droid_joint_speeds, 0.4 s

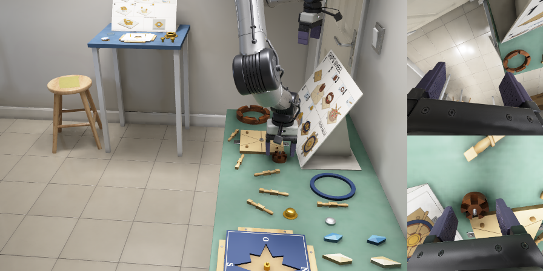R joints 7 43 -75 99 19 -60 -19, 188 -221 36, 0 0 -100, -100 3 0, 68. L joints 5 41 -33 128 38 -103 14, 320 241 279, 0 -1 -100, -56 -83 1, 94. Torso joints 612. Base. Camera 28 -1455 770, -6 87 -49, 100 7 0

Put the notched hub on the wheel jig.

[0.00, -0.09, -0.01, -0.18, -0.01, 0.10, -0.03, 0.28, 0.00, 0.00, 0.00, 0.00, 0.00, 0.00, 0.00, 0.00, 0.000, 0.000, 0.000, 0.000]
